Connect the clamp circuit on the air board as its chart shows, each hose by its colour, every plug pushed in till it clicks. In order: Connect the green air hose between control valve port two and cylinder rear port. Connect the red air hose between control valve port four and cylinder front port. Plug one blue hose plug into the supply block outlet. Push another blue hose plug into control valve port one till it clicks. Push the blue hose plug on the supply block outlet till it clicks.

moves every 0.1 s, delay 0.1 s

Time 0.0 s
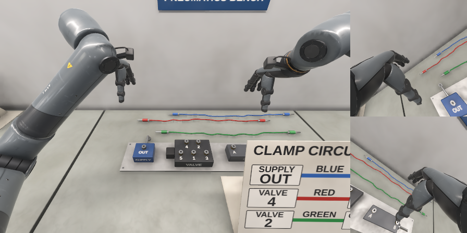C541 R571564347499600499502501600096t517487622i529606624m506607625r482607621e625540256 L459563356500600499499499400096t517513622i529394623m506393625r482393621e404573288 E501541

hold
E500510
E499534
E498562
E497577
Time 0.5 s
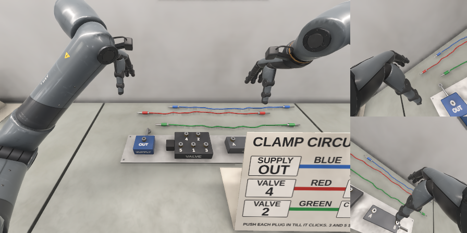C548 R571561349499600499501501600096t517487622i529606624m506607625r482607621e625537258 L458560358500600499499499400096t517513622i529394623m506393625r482393621e404570289 E501548

E497570
hold
hold
hold
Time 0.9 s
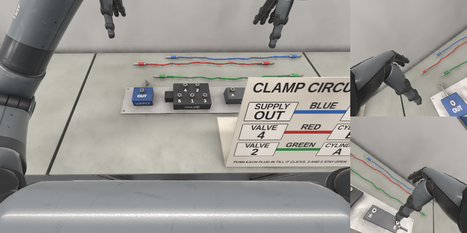C562 R569556354499600499500501600096t517487622i529606624m506607625r482607621e625532264 L456555361500600499500499400096t517513622i529394623m506393625r482393621e403565292 E500561

hold
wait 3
R500499500 L500499500
R500493500e500493500 L500493500e500493500
R500485500e500484500 L500485500e500485500
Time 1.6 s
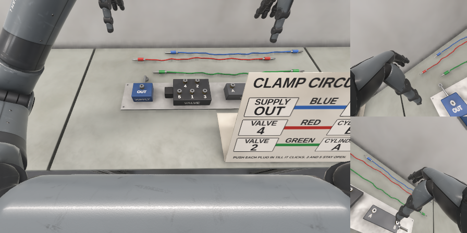C562 R569555354499600499500501600096t517487622i529606624m506607625r482607621e625531264 L456554362500600499500499400096t517513622i529394623m506393625r482393621e403564293 E500562

R500478499e500480500 L500478499e500479500
R500476499e500479500 L500476499e500478501
R500478500e500480501 L500478500e500480501
R500484500e500482500 L500485500e500483499
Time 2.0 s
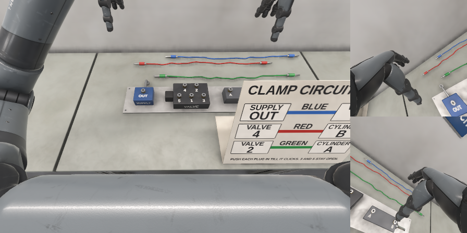C562 R569554354499600499500501600096t517487622i529606624m506607625r482607621e625530265 L456553362500600500500500400096t517513622i529394623m506393625r482393621e403563293 E500562

R500493500e501488499 L500493500e499490498
hold
hold
hold
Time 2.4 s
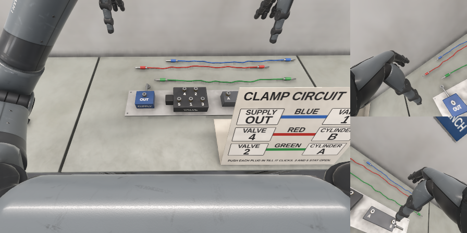C562 R569556354499600499500501600096t517487622i529606623m506607625r482607621e625532264 L456555361500600499500499400096t517513622i529394623m506393625r482393621e403565292 E500562

hold
L500499500
B500500503
B500500509
B499500517
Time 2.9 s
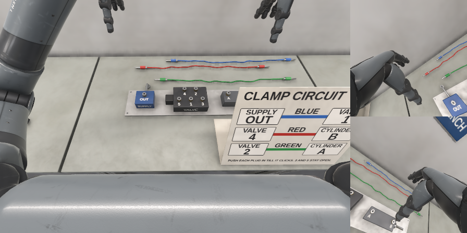C562 R569556354499600499500501600096t517487622i529606623m506607625r482607621e624531265 L456555362500600499500499400096t517513622i529394623m506393625r482393621e402565292 E500562

B499500525
R498499500 L498500499 B499500532
B498500538
L498500500 B498500543
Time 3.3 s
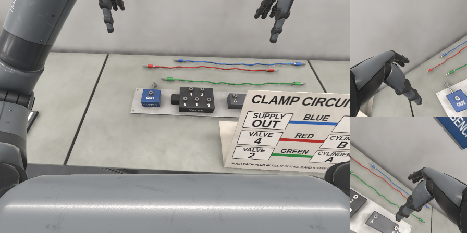C562 R569556354499600499500501600096t517487622i529606623m506607625r482607621e625531264 L456555361500600499500499400096t517513622i529394623m506393625r482393621e403565292 E500562

R499500500 B498500548
B497500554
B497500560
B497500565
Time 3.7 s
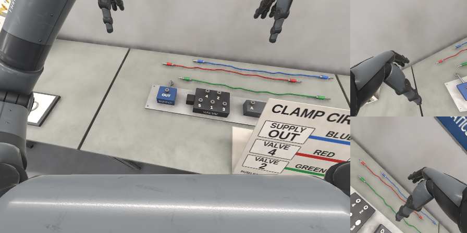C562 R569556354499600499500501600096t517487622i529606623m506607625r482607621e623532267 L456555361500600499500499400096t517513622i529394623m506393625r482393621e401565290 E500562

L499500499 B497500569
R499499500 B497500572
B496500576
B496500580
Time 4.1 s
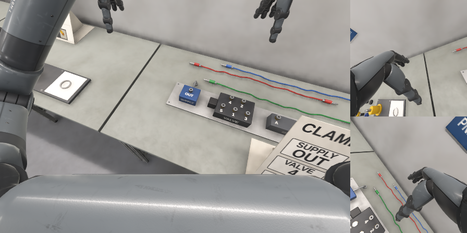C562 R569556354499600499500501600096t517487622i529606623m506607625r482607621e623532268 L456555361500600499500499400096t517513622i529394623m506393625r482393621e400565289 E500562

R499500499 L499499499 B496500582
B496500582
B496500583
B496500585
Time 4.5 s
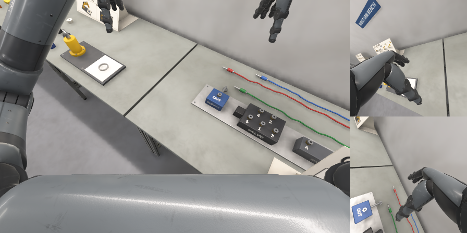C562 R568556354499600499500501600096t517487622i529606623m506607625r482607621e623532268 L456555361500600499500499400096t517513622i529394623m506393625r482393621e400565288 E500562

B496500585
B497500583
B497500581
B496500578
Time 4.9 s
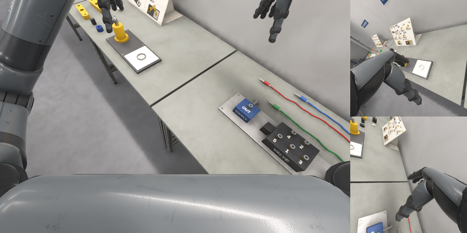C562 R568556354499600499500501600096t517487622i529606623m506607625r482607621e623532268 L456555361500600499500499400096t517513622i529394623m506393625r482393621e401565289 E500562

B496500577
B496500573
R500499499 B497500569
B497500564
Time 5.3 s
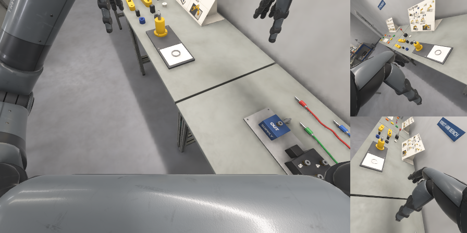C562 R568556354499600499500501600096t517487622i529606623m506607625r482607621e623532268 L456555361500600499500499400096t517513622i529394623m506393625r482393621e401565289 E500562

R501500500 L501500500 B497500559
B497500555
B498500549
B498500542
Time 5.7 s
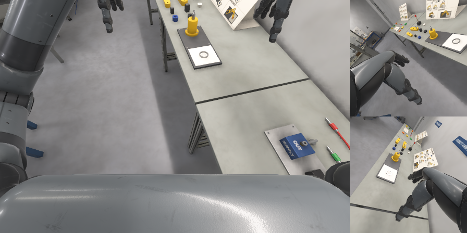C562 R569556354499600499500501600096t517487622i529606623m506607625r482607621e625532265 L456555361500600499500499400096t517513622i529394623m506393625r482393621e403565292 E500562

L501500500 B498500536
B498500530
R502500499 B499500523
L501499500 B499500515
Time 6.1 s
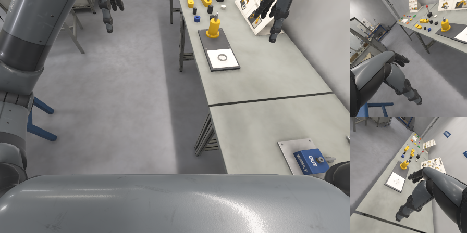C562 R569556354499600499500501600096t517487622i529606623m506607625r482607621e624532265 L456555361500600499500499400096t517513622i529394623m506393625r482393621e402565291 E500562

L502500501 B499500508
R501500499 B498500503
B492500500
L500499499 B482500499
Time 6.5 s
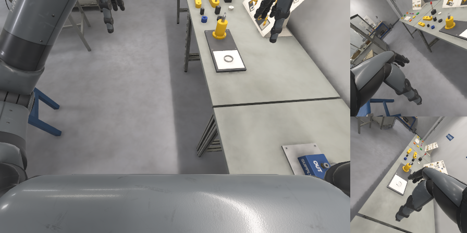C562 R569556354499600499500501600096t517487622i529606623m506607625r482607621e625531263 L457555361500600499500499400096t517513622i529394623m506393625r482393621e403565291 E500562

R500498497 B472500500
B462500501
B452500502
B446500501
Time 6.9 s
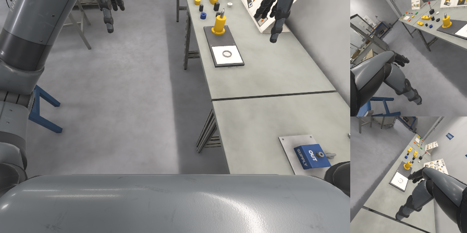C562 R569556354499600499500501600096t517487622i529606623m506607625r482607621e625531261 L456555361500600499500499400096t517513622i529394623m506393625r482393621e403565289 E500562

B440500501
B436500501
B435500501
B435500501
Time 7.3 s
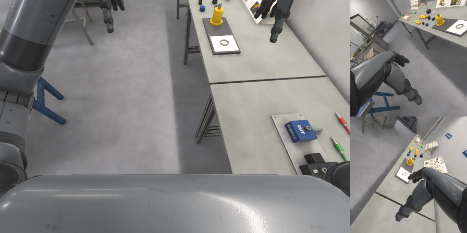C562 R569556354499600499500501600096t517487622i529606623m506607625r482607621e625531264 L456555361500600499500499400096t517513622i529394623m506393625r482393621e403565292 E500562

B437500500
B439500500
B445500500
B452500500
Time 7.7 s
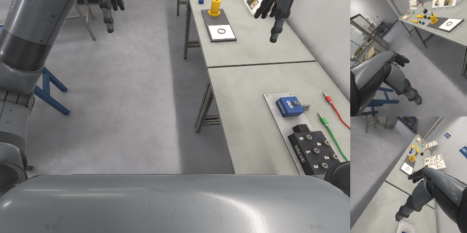C562 R569555354499600499500501600096t517487622i529606623m506607625r482607621e625532262 L456555362500600500500500400096t517513622i529394623m506393625r482393621e403565290 E500562

B460500500
B469500500
B480500500
B490500500
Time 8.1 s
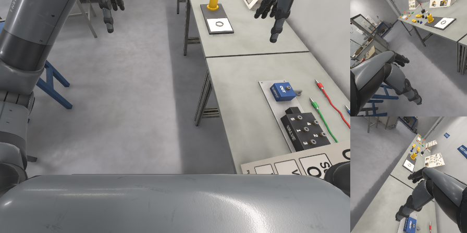C562 R569555354499600500500500600096t517487622i529606623m506607625r482607621e625532264 L456554362500600500500500400096t517513622i529394623m506393625r482393621e403565293 E500562

B498500497
B501500491
B502500482
B503500473
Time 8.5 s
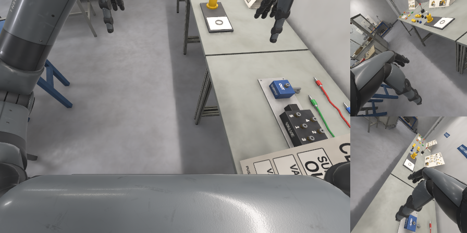C562 R569556354500600499500501600096t517487622i529606623m506607625r482607621e625531263 L456555361500600499500499400096t517513622i529394623m506393625r482393621e404565293 E500562

R502499498 L502498498 B504500465
R502500499 B504500458
L502501501 B505500453
B506499447
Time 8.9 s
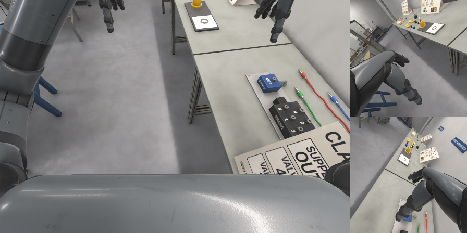C562 R569556354499600499500501600096t517487622i529606623m506607625r482607621e626531262 L457555362500600499500499400096t517513622i529394623m506393625r482393621e405565295 E500562

B506499442
R501500499 B506499436
L501499499 B507499432
B508499428
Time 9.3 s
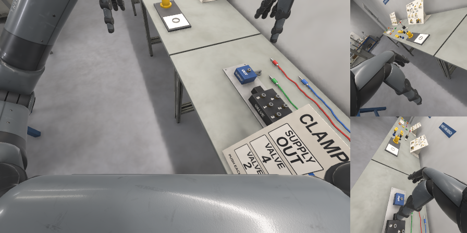C562 R569556354499600499500501600096t517487622i529606623m506607625r482607621e625531264 L457555362500600499500499400096t517513622i529394623m506393625r482393621e403565292 E500562

R501500500 B508499425
L500500501 B508499421
B508499419
L501499499 B508499418
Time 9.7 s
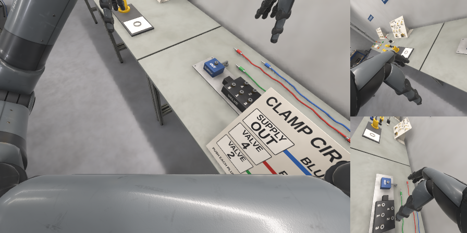C562 R570556354499600499500501600096t517487622i529606623m506607625r482607621e626531260 L457555362500600499500499400096t517513622i529394623m506393625r482393621e406565296 E500562

B508499418
B509499417
B509499419
B508499421
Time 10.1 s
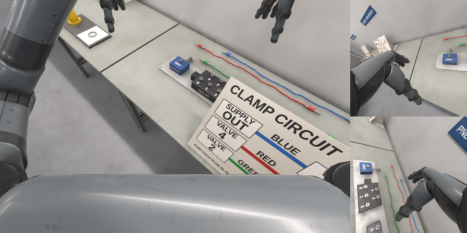C562 R570556354499600499500501600096t517487622i529606623m506607625r482607621e626531260 L457555362500600499500499400096t517513622i529394623m506393625r482393621e406565296 E500562

B508499423
B507499427
B507499431
B507499436
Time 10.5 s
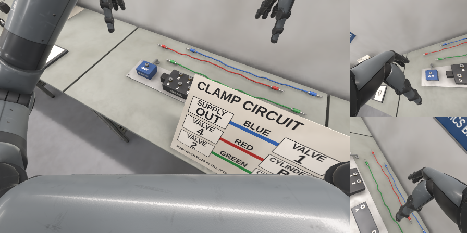C562 R569556354499600499500501600096t517487622i529606623m506607625r482607621e625531263 L457555362500600499500499400096t517513622i529394623m506393625r482393621e403565293 E500562

B506499441
R499500500 L499500500 B505499447
B505499453
R499499499 B504499460
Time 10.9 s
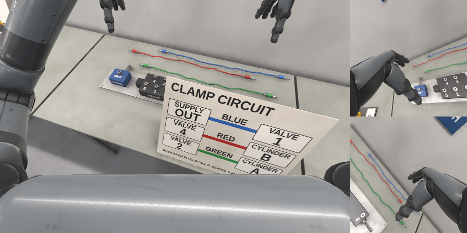C562 R569556354499600499500501600096t517487622i529606623m506607625r482607621e626531262 L457555362500600499500499400096t517513622i529394623m506393625r482393621e404565295 E500562

L499500499 B503499467
L498500499 B502499473
B502499481
R499500500 B501499489
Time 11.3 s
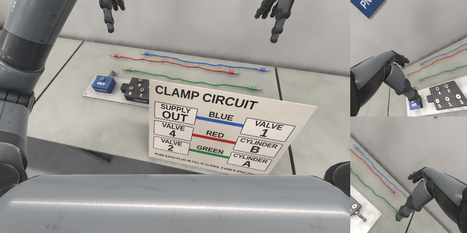C562 R569556354499600499500501600096t517487622i529606623m506607625r482607621e625531264 L457555362500600499500499400096t517513622i529394623m506393625r482393621e403565292 E500562

R498500501 L499500500
hold
hold
hold
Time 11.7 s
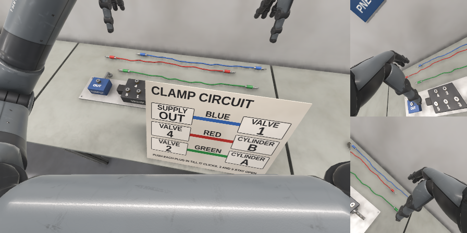C562 R569556354499600499500501600096t517487622i529606623m506607625r482607621e625532264 L457555362500600499500499400096t517513622i529394623m506393625r482393621e403565292 E500562

hold
B500500500
hold
Lr501513502
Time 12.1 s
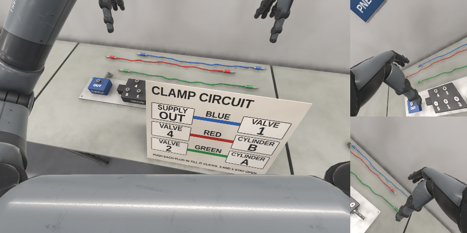C562 R569556354499600499500501600096t517487622i529606623m506607625r482607621e625532264 L456555362500600499500499400096t517513622i529394623m506393625r482393621e403565293 E500562

Lr504545493
Lr505560469
Lr503547451
Lr501521456
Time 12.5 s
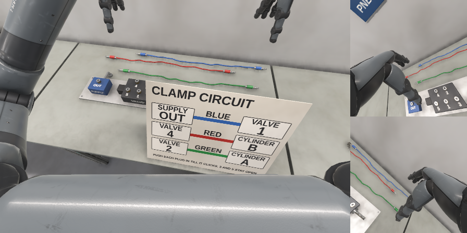C562 R569556354499600499500501600096t517487622i529606623m506607625r482607621e625532264 L457555362500600499500499400096t517513622i529394623m506393625r486439612e403565293 E500562

hold
hold
Lr500500497
hold
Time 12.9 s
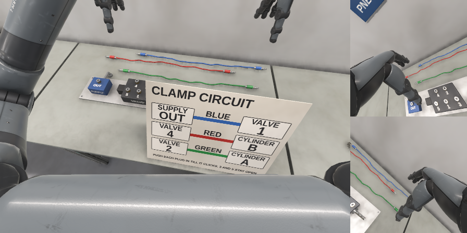C562 R569556354499600499500501600096t517487622i529606623m506607625r482607621e625532264 L457555362500600499500499400096t517513622i529394623m506393625r487460568e403565293 E500562

Rr501487501
Rr503461495
Rr505440469
Rr503450452
Rr501476454
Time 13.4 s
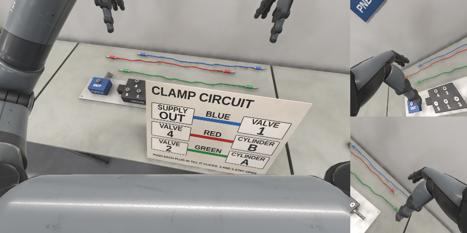C562 R569556354499600499500501600096t517487622i529606623m506607625r486564613e625532264 L457555362500600499500499400096t517513622i529394623m506393625r487460567e403565292 E500562

hold
Rr500500491
hold
R500500500
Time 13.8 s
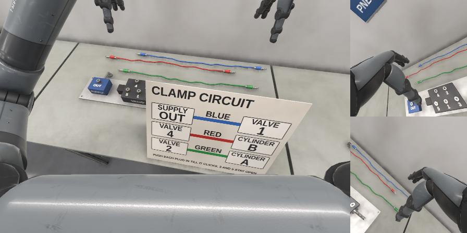C562 R569556354499600499500501600096t517487622i529606623m506607625r487540567e625532264 L457555362500600499500499400096t517513622i529394623m506393625r487460567e403565292 E500562

R500503502
R499507504e499499502
R498510506500501500500e499497502
R498513508e498497504
R498518509500502500500e498497504
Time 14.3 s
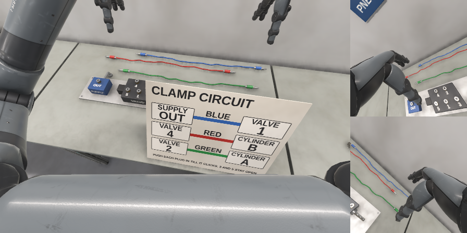C562 R569558356499600499500501600096t517487622i529606623m506607625r487540567e624531265 L457555362500600499500499400096t517513622i529394623m506393625r487460567e403565293 E500562

R498522510501502500500e498497504
R499525511501502500500e498496504
R500528511501502500500e497494505
R502530511501503500500e497492504
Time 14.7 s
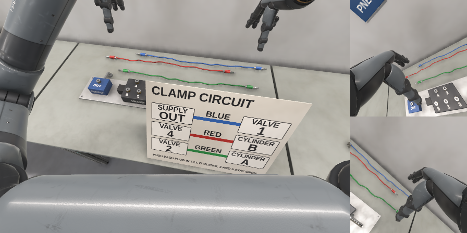C562 R568570361500600500504500600096t517487622i529606623m506607625r487540567e623529268 L457555362500600499500499400096t517513622i529394623m506393625r487460567e403565292 E500562

R504532509e497493504
R506533507501502500500e497495504
R508534505501503500500e497493503
R511534504501503499500e497492503
